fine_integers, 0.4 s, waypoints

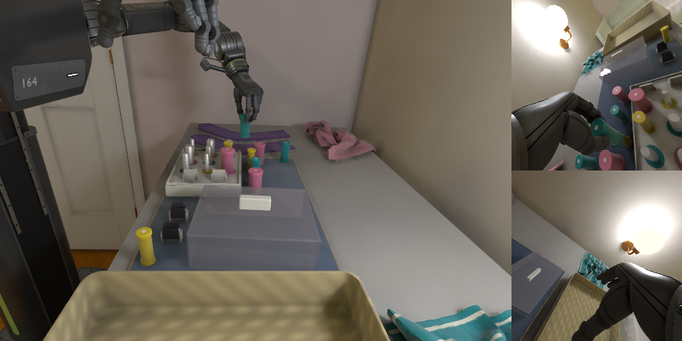R 502 -298 1134, 0 0 -100, 100 0 0, 81, tips 13 -10 103, 18 89 104, 3 90 105, -11 90 102, -24 88 86. L 513 174 939, 4 -2 -100, -73 69 -4, 18, tips 12 -21 105, 20 -53 106, 5 -53 105, -8 -34 50, -17 -33 45. Base. Camera 630 -569 1143, -10 90 -43, 99 13 5
50202,-29759,113431,-22190,-22201,10,8060,1254,-1035,10329,1774,8898,10427,331,8962,10528,-1055,8990,10218,-2367,8784,8576,51338,17396,93858,-12316,28636,-535,1850,1175,-2146,10476,2013,-5259,10608,539,-5253,10531,-789,-3368,4985,-1748,-3277,4494,0,0,0

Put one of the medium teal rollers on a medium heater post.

50218,-29807,113411,-22205,-22207,5,8060,1252,-1034,10329,1776,8898,10428,330,8961,10529,-1056,8989,10218,-2368,8783,8577,46808,17932,92865,-12146,28802,-479,367,1382,-3771,10070,1831,-4221,10287,503,-4508,10242,-886,-3468,4771,-1745,-3377,4341,-11,73,4
